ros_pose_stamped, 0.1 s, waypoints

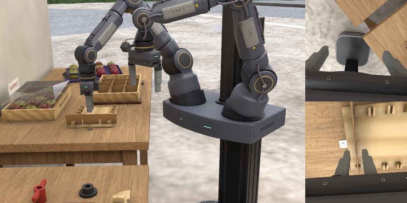R 453 -333 79, 0 0 -100, -71 -70 0, 23. L 445 -8 233, 0 0 -100, 0 -100 0, 110. Base. Camera 1301 898 578, -67 -68 -31, -71 71 -3
right_pose: {position: {x: 0.4531, y: -0.3329, z: 0.0789}, orientation: {x: -0.922, y: 0.386, z: 0.001, w: 0.001}}
right_gripper: {position: 0.0235}
left_pose: {position: {x: 0.4455, y: -0.0084, z: 0.2331}, orientation: {x: -1.000, y: 0.000, z: 0.001, w: 0.001}}
left_gripper: {position: 0.1100}
base: {forward: 0.0000, left: 0.0000, turn_left: 0.000}

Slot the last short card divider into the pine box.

right_pose: {position: {x: 0.4528, y: -0.3328, z: 0.0588}, orientation: {x: -0.924, y: 0.383, z: 0.001, w: 0.001}}
left_pose: {position: {x: 0.4457, y: -0.0085, z: 0.2329}, orientation: {x: -1.000, y: 0.000, z: 0.001, w: 0.001}}
base: {forward: 0.0004, left: 0.0004, turn_left: 0.001}
